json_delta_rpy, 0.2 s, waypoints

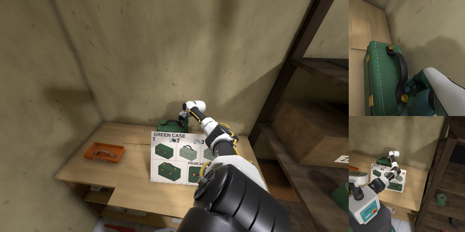R 413 -709 945, 0 0 -100, 97 -23 0, 14, tips 14 27 124, 15 68 125, 6 43 74, -10 41 65, -21 39 59. Base. Head -54 37. Camera 42 -79 1568, 47 -65 -60, -81 -58 0

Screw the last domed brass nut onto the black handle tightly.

{"arm": {"position": {"x": -0.5, "y": -0.3, "z": 0.1}, "rotation": {"roll": 0.0, "pitch": 0.1, "yaw": -0.2}, "grip": 0.10, "thumb": {"thumb_x": 1.0, "thumb_y": 5.0, "thumb_z": 0.0}, "index": {"index_x": 0.0, "index_y": -5.0, "index_z": 0.0}, "middle": {"middle_x": 0.3, "middle_y": 0.0, "middle_z": 0.2}, "ring": {"ring_x": 0.0, "ring_y": 0.0, "ring_z": 0.9}, "little": {"little_x": 0.3, "little_y": 0.0, "little_z": 0.0}}, "base": {"forward": -0.1, "left": 0.0, "turn_left": 0.0}}
